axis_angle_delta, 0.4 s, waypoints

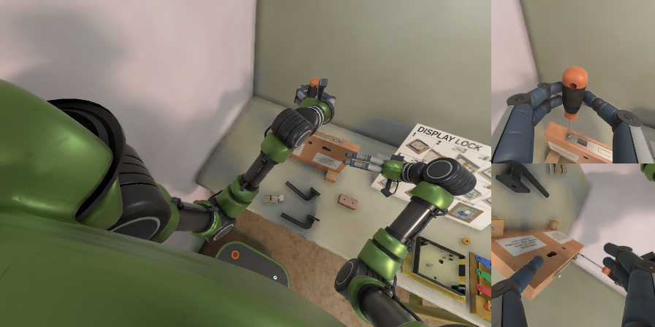R 547 -137 232, 6 91 -41, -47 39 79, 90, tips 0 -54 145, 12 53 147, -12 53 146. L 633 71 376, 90 30 -30, 31 -95 -2, 25, tips 0 21 144, 12 -21 146, -12 -21 146. Base. Camera 92 29 825, 43 22 -88, 46 -89 0

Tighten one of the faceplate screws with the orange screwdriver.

right position: 0.0 0.0 0.0; gripper: 8.9; thumb: 0.0 0.0 0.0; index: 0.0 0.0 0.0; middle: 0.0 0.0 0.0
left position: -0.1 -0.6 0.4; rotation: 0.00 -0.04 1.00 29.6; gripper: 1.1; thumb: 0.0 -2.7 -1.2; index: 0.0 2.5 -1.1; middle: 0.0 2.6 -1.1
base: 0.0 0.0 0.0
